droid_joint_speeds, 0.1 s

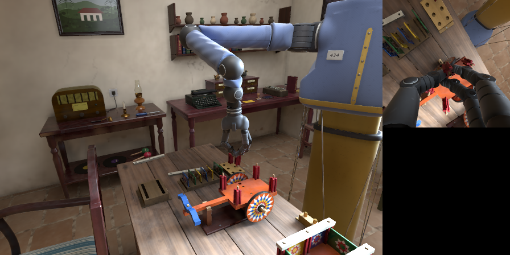R joints 97 50 -112 121 -73 1 39, 599 -264 231, -9 4 -100, -50 87 8, 0, tips 0 -12 175, 15 20 178, -15 -4 172. Torso joints 915. Base. Camera 1353 223 676, -66 -67 -34, -70 71 -4

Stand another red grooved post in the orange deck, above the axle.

[-0.04, -0.26, 0.01, -0.21, -0.01, 0.06, -0.55, 1.00, 0.000, 0.000, 0.000, 0.000, 0.000, 0.000, 0.000, 0.000, 0.000, 0.000, 0.000, 0.000, 0.00]
